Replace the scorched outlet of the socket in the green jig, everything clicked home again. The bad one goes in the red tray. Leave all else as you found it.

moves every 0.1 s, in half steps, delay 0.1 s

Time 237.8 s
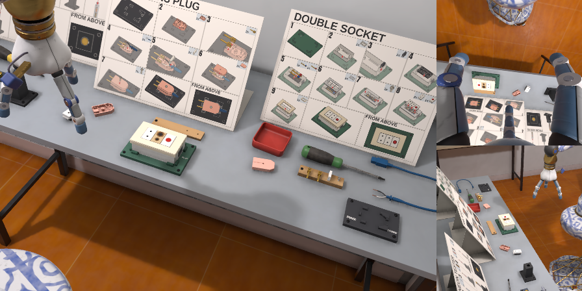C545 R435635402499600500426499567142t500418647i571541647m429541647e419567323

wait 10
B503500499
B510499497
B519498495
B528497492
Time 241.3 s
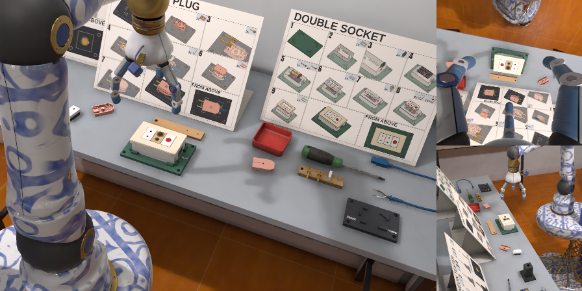C545 R477649430500600499421500562123t500431647i560535647m440535647e453567355

R524590528502464499500t500505500i491495500m509495500
R522584524502470499500t500506500i497498500m503498500
R515570517502478499500t500507500i497498500m503498500
R507550508502486499500t500501500i495497500m505497500
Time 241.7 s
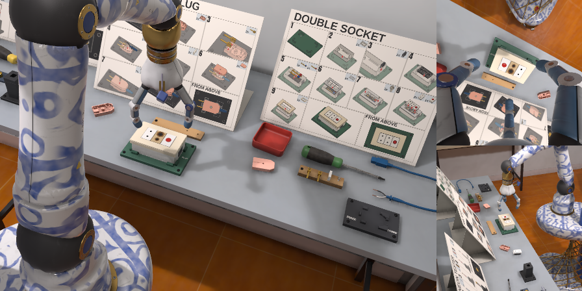C545 R482668436500600499408500540104t500438647i551529647m449529647e458570367

R501526502t500514500i476486497m524486497
Rt500501500i499500500m501499500
R500500500t500508499i495497499m505497499
Rt500496499i511507500m489507500
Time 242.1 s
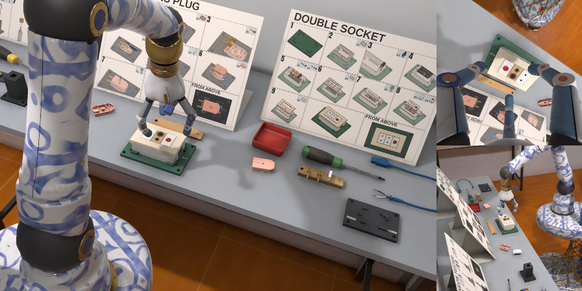C545 R483675437500600500406500534076t500448647i537521646m463521646e459572371

Ri507504500m493504500
hold
hold
R500518500
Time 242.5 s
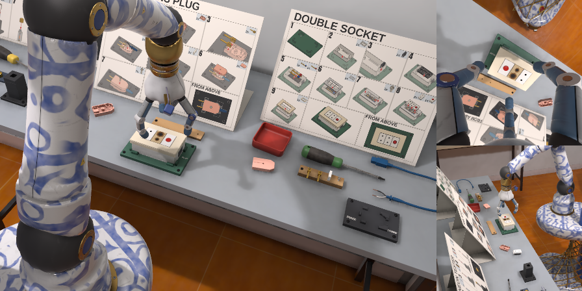C545 R483675437500600500406500535094t500444646i547528647m453527647e459572371

R503538501
R504550502
R503552501t500504500i498499500m502499500
R500544500t500510500i493496500m507496500
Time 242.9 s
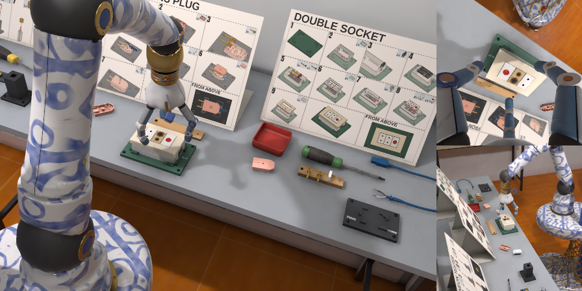C545 R484683438500600500406500535096t500444646i548528647m452528647e461574376

R500532500t500513499i490494500m510494500
R500518500t500512496i490494497m510494497
Rt500509494i490494493m499501500
R499500498t500504501i493497500m507497500
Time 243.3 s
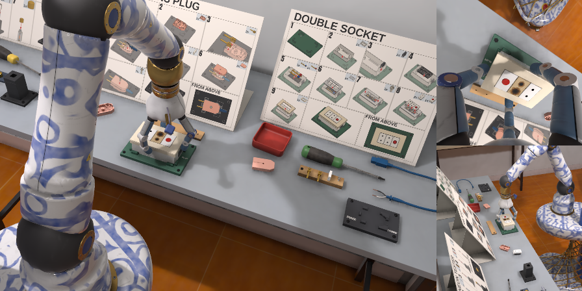C545 R484689438500600500406500535079t500454645i542524646m457524646e462575378

Rt500509502i486493500m516492499
Rt500514500i481490499m524487495
Rt500515498i480490497
Rm522489495
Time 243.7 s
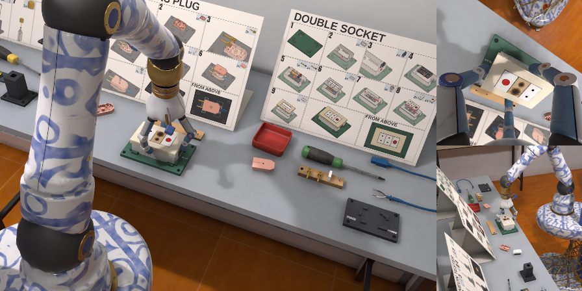C545 R484689438500600500406500535077t500455646i540522646m458523647e462575378

Rm522490495
Ri480492496
R500500500501500502500
hold
hold
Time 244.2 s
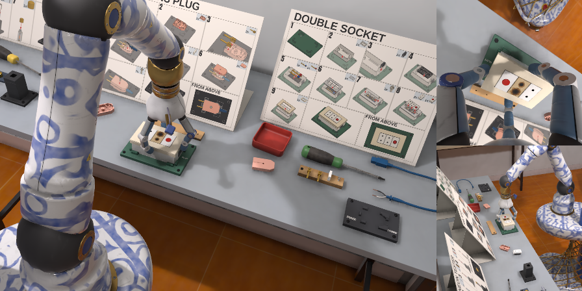C545 R484689438500600500406500535076t500455646i540522646m458523647e462575378

R498498501
R498496501
hold
R498494501
hold
R500492500
hold
R500494500
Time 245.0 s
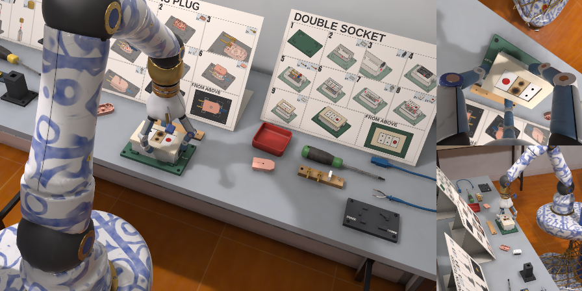C545 R484688438500600500406500535076t500456646i540522646m458523647e462575378

R500498500
Ri479493496m522491495
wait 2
R498494501
R498486501
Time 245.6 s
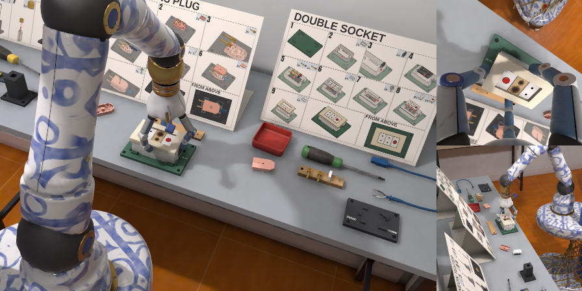C545 R484688438500600500406500535076t500456646i540523646m458523647e462575377

R500476500
R502470499
R518466491
R537468484
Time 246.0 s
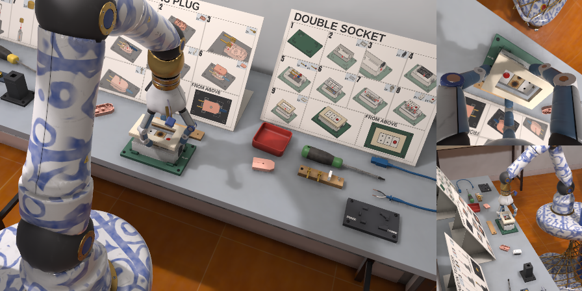C545 R484682437500600500406500534076t500457646i540524646m458524647e461574375

R563478473
R584490465m524490495
R595498461
R597500460
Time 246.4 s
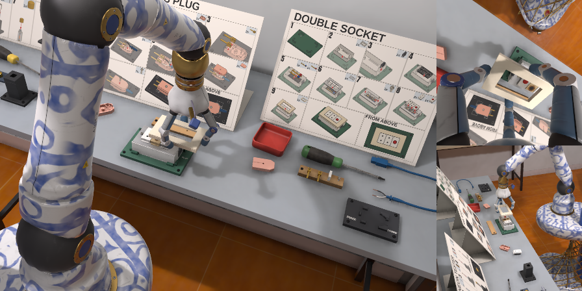C545 R499679431499600501406499535076t500457646i540524646m458524647e464573372

R596506458
R591518461e532514514
R567546471
R541570482499500498500
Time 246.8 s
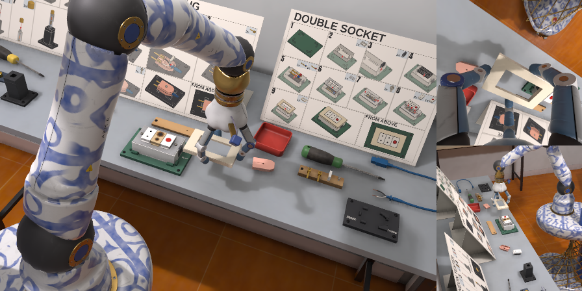C545 R520683423499600501406499535076t500457646i540524646m458524647e473576374

R518572491
R505558497
R497540499
R498524501t500510498i483494497m518493497
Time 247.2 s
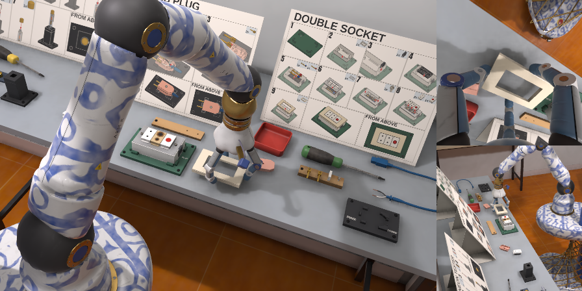C545 R522695422499600500406500535076t500457646i540524646m458524647e477580378

R500512500t500503500i494498500m506498500
R500506500t500499500i501500500m499500500
Ri501500500m499500500
Rt500498500i501501500m499500500
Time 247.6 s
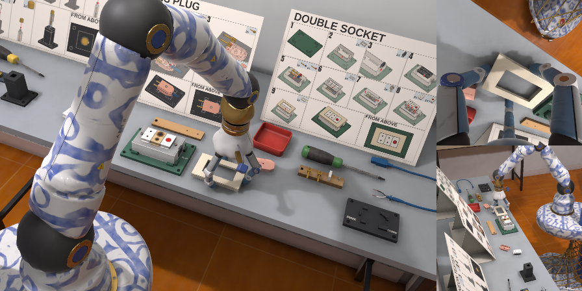C545 R522698422500600500406500535080t500455646i542524647m456525647e479581380

Rt500498500i501501500m499501500
Rt500493501i504503500m496503500
Ri505503500m495503500
Rt500495500i503501500m496503500
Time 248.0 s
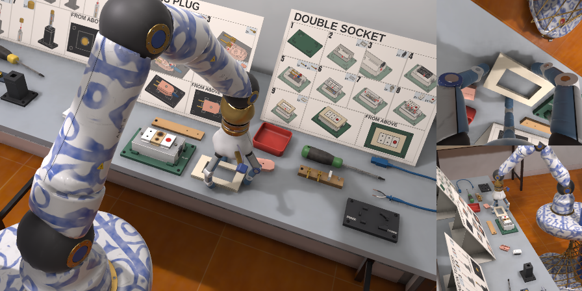C545 R522698422500600500406500535086t500451647i544526647m454526647e479581380

R500480500i500499500m499501500
R498450501t500500499i499499500m501500500
R489422505499500498500t500506500i495497500m506497500
R478406511497500495500t500512496i490494497m510494500
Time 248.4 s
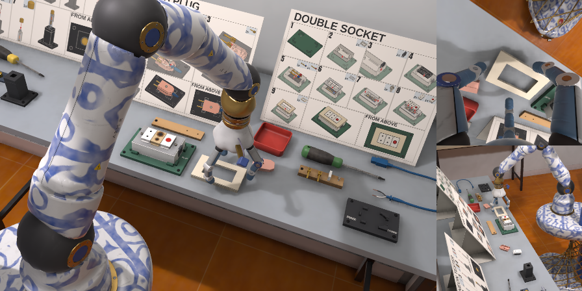C545 R522691422500600500406500535091t500448646i546526647m452528647e477579378

R451422523497500490500t500512494i490494495m510494498
R420452534494500487500t500511491i489494491m510494494
R399480542493500485500t500505494i495497494m510494489
R394494546492500484500t500504495i496498494m505497494
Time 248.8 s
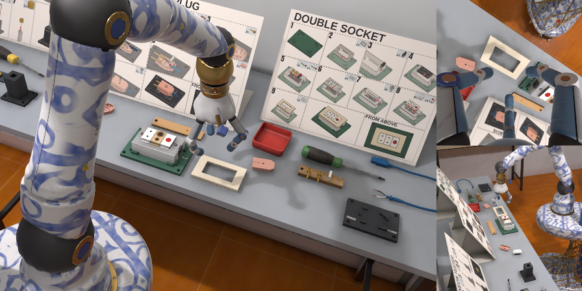C545 R509677427508600497407509535061t500463639i533519640m465520643e466573371

R394502546492500484500i497498495m504498494
R398504543494500487500m502499496
R418514534498500492500
R450524521t500502499m500500499
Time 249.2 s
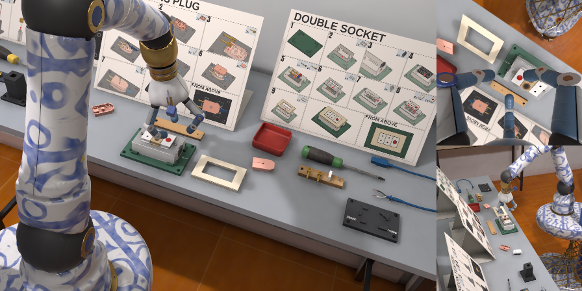C545 R486678437520598493408521534052t500465636i529517634m471517635e456573375

R476522510t500502502i495498498m504497499
Rt500500501i499500500m501500500
R497502499t500499500i501500501
R500500500t500500497i502501501m499501500
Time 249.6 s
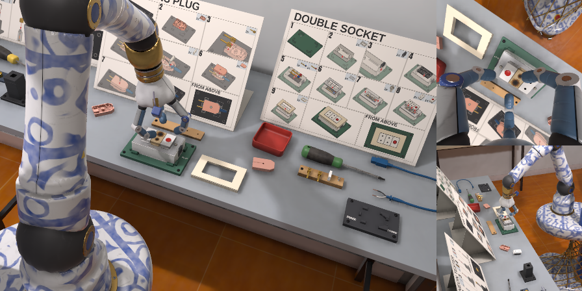C545 R483681438520598493408521534048t500467637i527516633m473516634e456574377

hold
hold
R502516499
R502534499
R502536499
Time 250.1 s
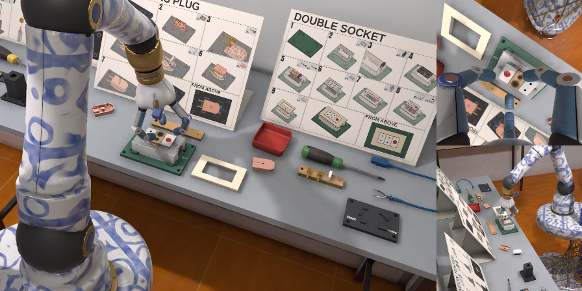C545 R483684438519598493408521534050t500467634i528516634m472517634e456574378

R501526497t500503499i498499499m502499499
R500514500t500509499i493496499m507496499
R500506500t500501500i499499500m501499500
R500502500t500501499i497498498m503498498
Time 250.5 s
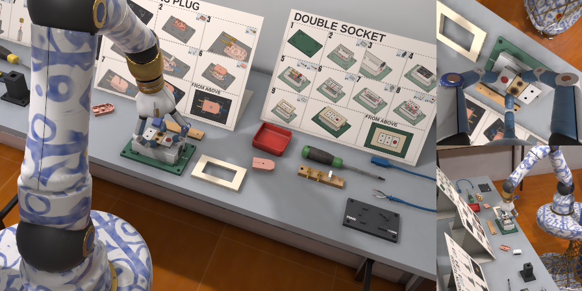C545 R483689438519598493408521534042t500472633i526514634m474515634e457576381

R502502499t500499499i497499498m504498498
R500502500t500504497i494497496m506497496
Rt500504498m507496496
R496502500t500504498i493497496m508496496
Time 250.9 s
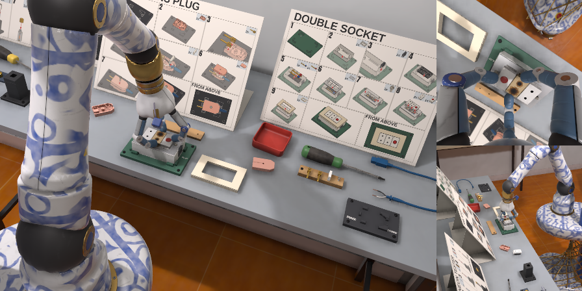C545 R483689438519598493408521534041t500474631i526513632m474514633e457576381

R496500500i492497496
Rt500502500i491497496m509497496e490500503
Rt500502500m510497496
Rt500502499i490497495m511497495
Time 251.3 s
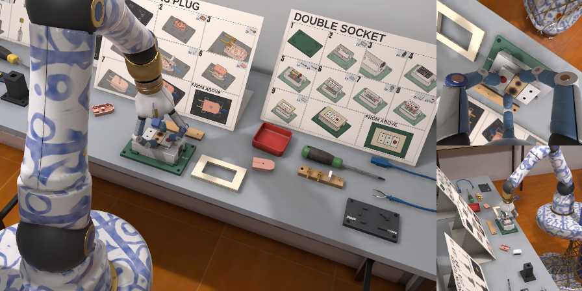C545 R482689438519598493408521534038t500476630i526512632m473512632e456576382

R500498500t500502499i489497495m512497495
Ri489497494m512496494
Rt500502500i488497494m513496494
R498498501t500502499i487496493m514496493
R497496499i486496493
R497494499m514496493
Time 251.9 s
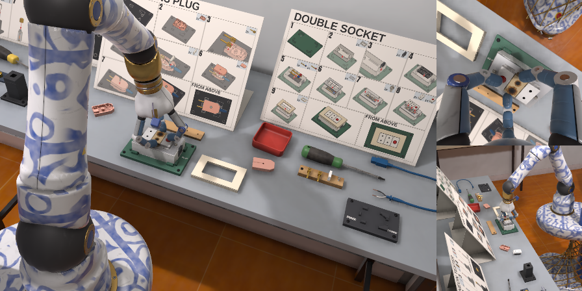C545 R482689438519598493408521534035t500479629i526510632m474511632e455576382

hold
R498494501
hold
R500498500
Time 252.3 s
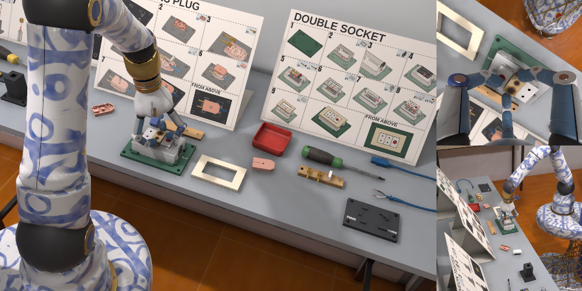C545 R482688438519598493408521534034t500480628i526509632m474509632e455576381

hold
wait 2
R500496500
R500490500
R500482500
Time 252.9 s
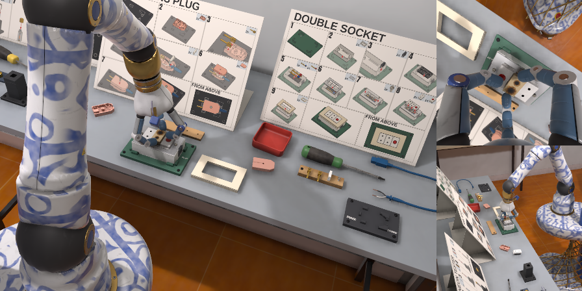C545 R482688438519598493408521534034t500480628i526509632m474509632e455575381

R500476500
R500470500
R504468500
R525472503
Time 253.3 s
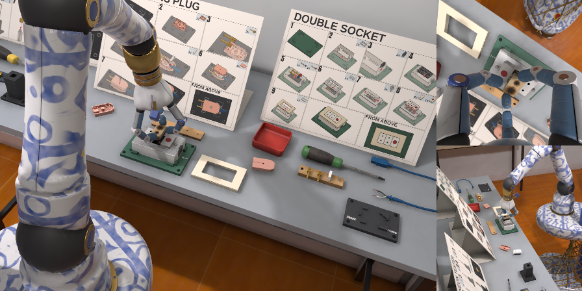C545 R482683439519598493408521534034t500480628i526509632m474509632e455574378

R548476510500496500500
R576486517500490500500
R597494521500486500500
R607500522499482498500
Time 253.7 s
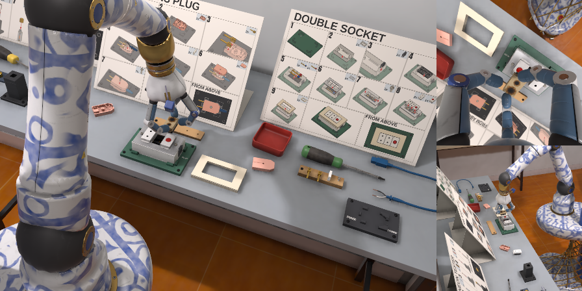C545 R494678441519598494407520530034t500480628i526509632m474509632e460576380

R609500521499478498500
R609500521500474500500
R610500522502474499500
R610500522502474499500
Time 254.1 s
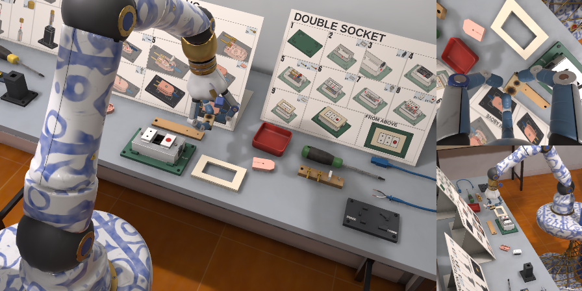C545 R514678445520598496403520516034t500480628i526509632m474509632e468579384

R607500522502474499500
R608500523502476499500
R605502523501478497500
R602512522501482497500
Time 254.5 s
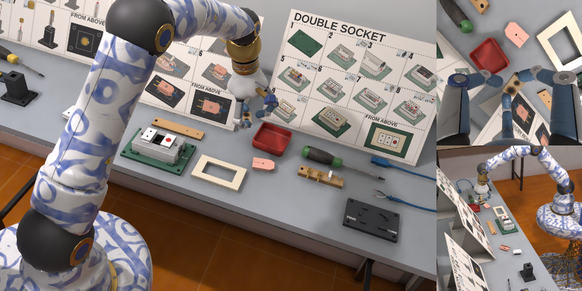C545 R537678450520598500402520498034t500480628i526509632m474509632e481587389

R591522519502488499500
R560536515502494499500
R527542507
R507528503
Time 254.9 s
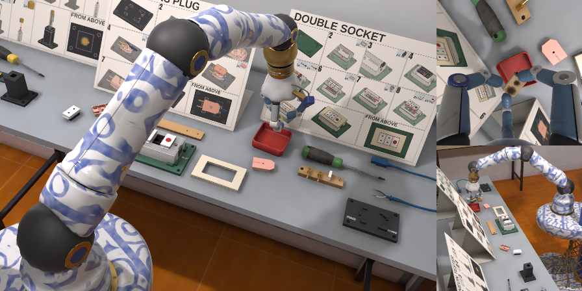C545 R556683454520598502403520489034t500480628i526509632m474509632e493598393

hold
hold
hold
hold
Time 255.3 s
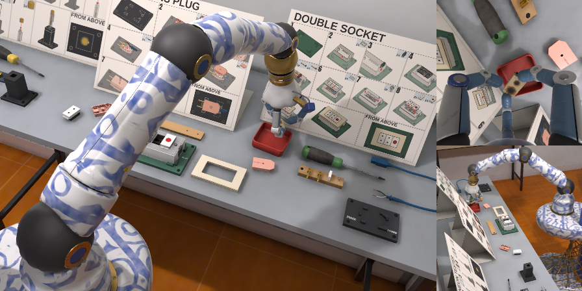C545 R557686454521598502403521489034t500480628i526509632m474509632e494600394

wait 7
R499502498
R496520498
R495536496e496506509
R496540498
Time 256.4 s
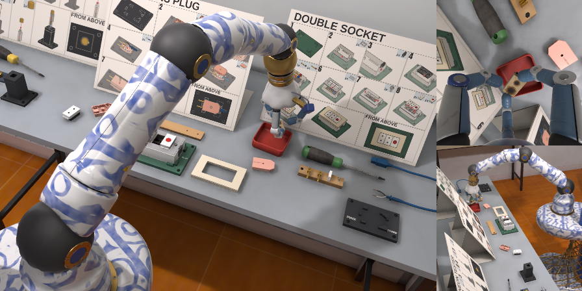C545 R556688454521598502403521489034t500480628i526509632m474509632e494600394

R497532499m513496493
R499520498t500497502i490500496m510498496
R500510500t500493503i497502499m505503499
Rt500490504i502504501m501507501
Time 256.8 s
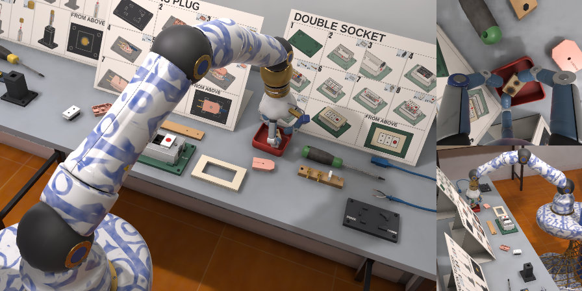C545 R556695454521598502403521489034t500479629i526509632m473508631e494602396

Ri502505501m500507501
Ri501505501m499505501
Ri500504500
R500494500i499502500m499500500
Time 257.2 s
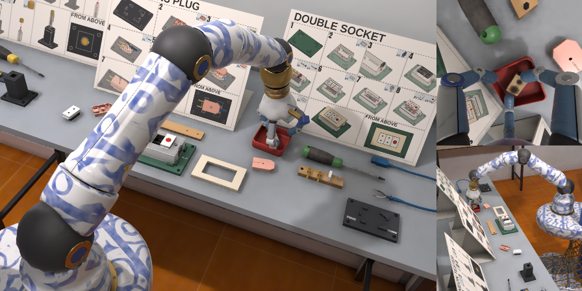C545 R556695454521598502403521489044t500470633i527514632m474515633e494602396

R497472499
R490446499m500499500
R466432497
R439434495500502500500t500498501i502501501m498501501
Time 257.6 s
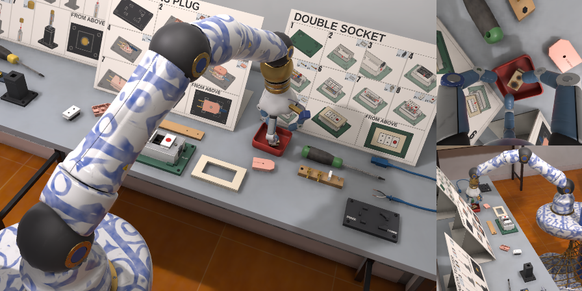C545 R554688454521598502403521489046t500469633i526516633m473515633e490596394

R413460492499506498500
R396484491499510498500t500498501
R389496490499512498500i501500501
R391498489499514498500
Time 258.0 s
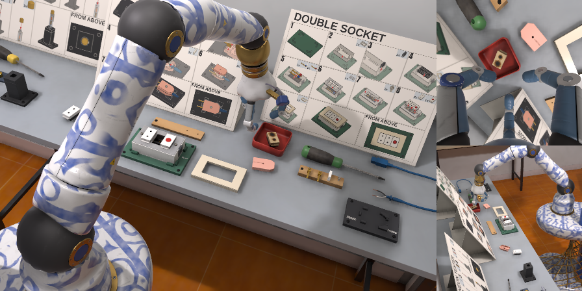C545 R538681452522597502403522493049t500468634i528517633m472516634e481588390

R388500489499516498500
R389502490499518498500
R388502489499520498500
R389500490499520498500
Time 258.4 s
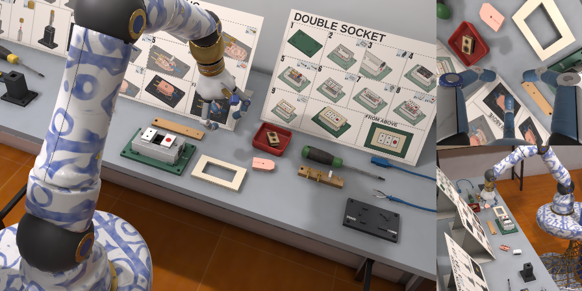C545 R514680450524597499403524504050t500467634i528517634m471516634e467581386

R389498490499520498500
R389500495498520497500
R390500504498520497500e451498504
R389500514498522497500e452506513
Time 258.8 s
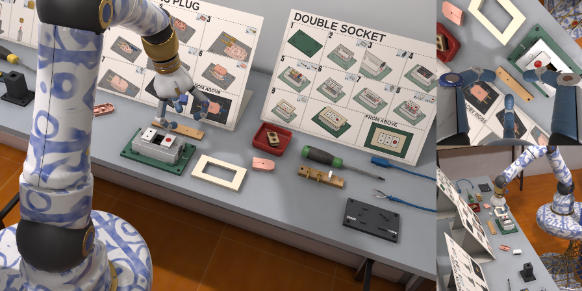C545 R491680448526596495405527518050t500467634i528517634m471516634e457577384

R392500523499522498500e457512521
R395502531499520498500
R394502537499518498500
R395500538499518498500
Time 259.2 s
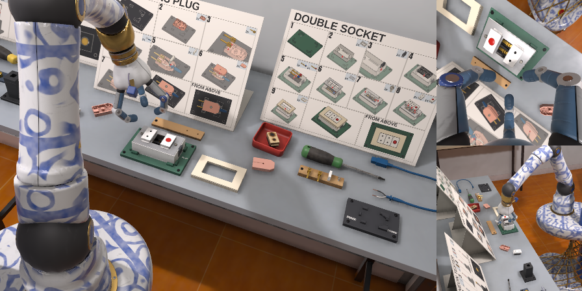C545 R468680452528596490410529532050t500467634i528517634m471516634e447579388

R396500537499516498500
R396502537499516498500
R394502537499514498500
R395502536499512498500
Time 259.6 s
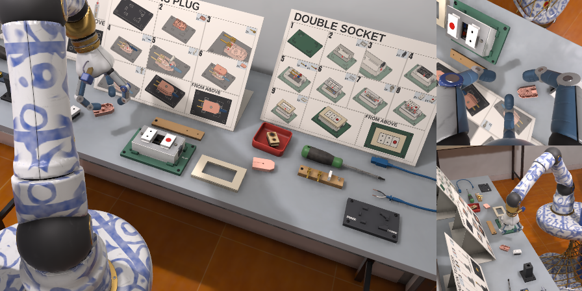C545 R445680460528595486416531543050t500467634i528517634m471516634e438586396

R401510534499508498500
R409520532500504500500
R440536520
R473542509
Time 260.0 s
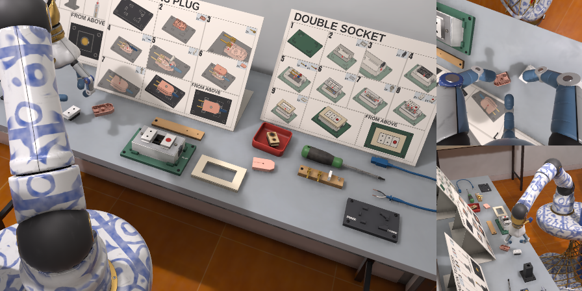C545 R424683467528594482419533548050t500467634i528517634m471516634e429596404

R494528501
R500510500
hold
hold
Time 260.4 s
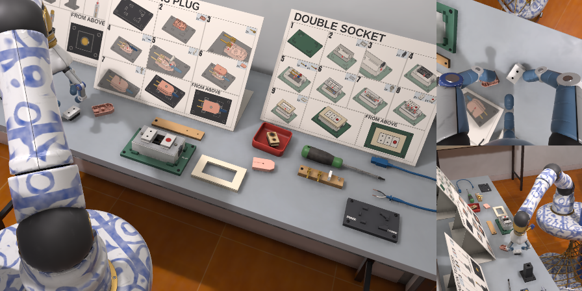C545 R420689468528594483419533548050t500467634i528517634m471516634e427600407

hold
hold
R502498499
hold
hold
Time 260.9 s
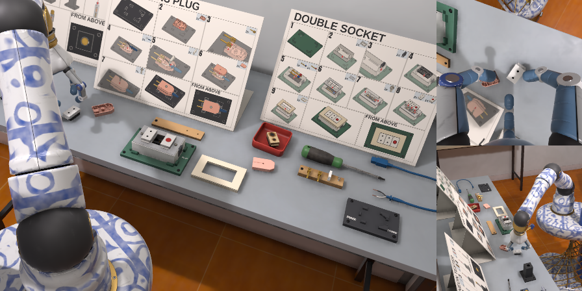C545 R421688468528595483419533548050t500467634i528517634m471516634e427600407

hold
R506510494
R511522487502502499500
R514528484
R511526487
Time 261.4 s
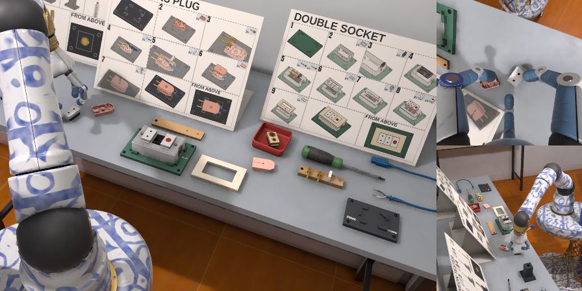C545 R422691467528594483419533549050t500467634i528516634m471516634e427599406

R506522494
R502518499t500503499i498499499m503499499
R501512497t500508499i493496499m507496499
Rt500501500i499499500m502499500
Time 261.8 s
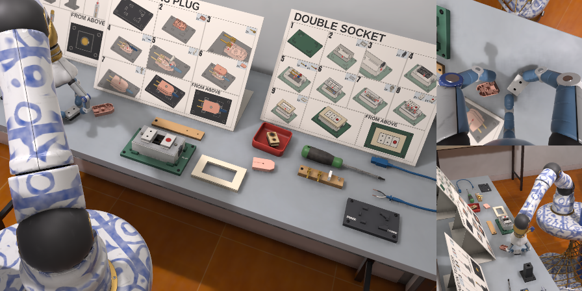C545 R423696465528594483419533549049t500468634i528516634m472516633e428599407

R500502500t500503498i495497497m505497497
Rt500505496i490495493m510495494
R498502501t500509495i486493491m513493492
R498500501
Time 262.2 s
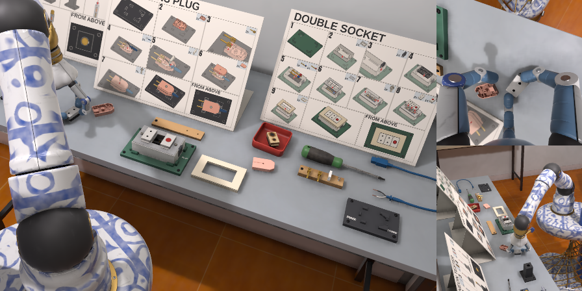C545 R423697465528594483419533549041t500473631i526513633m474513632e428600407

R497498502t500503499
R495498503i487497494
hold
hold
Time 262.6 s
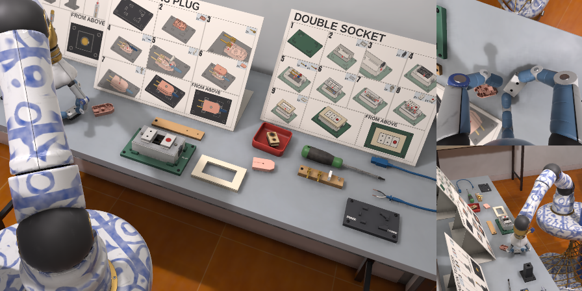C545 R423697465528594483419533549035t500480629i526510631m474509632e427600407

Ri487498494
hold
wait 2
R502478499
R503454498
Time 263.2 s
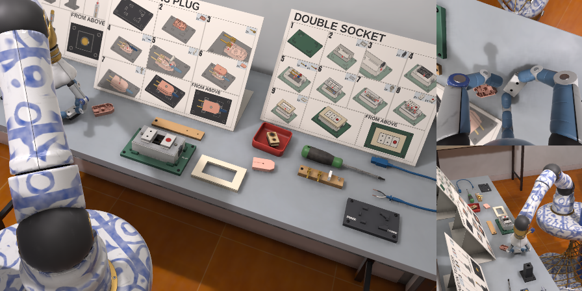C545 R422696465528594483419533549035t500480629i526509631m474509632e427600407

R515428493501498502500e509466473
R529418487499496503500e518454464
R556436473499492503500
R584464461499490503500
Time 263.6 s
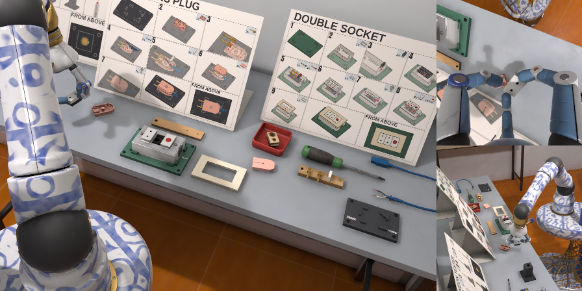C545 R427681463527595485418531548035t500480629i526509631m474509632e430593402

R599486454501490502500
R599494454502490503500
R599498454500488504500
R602500452499488503500
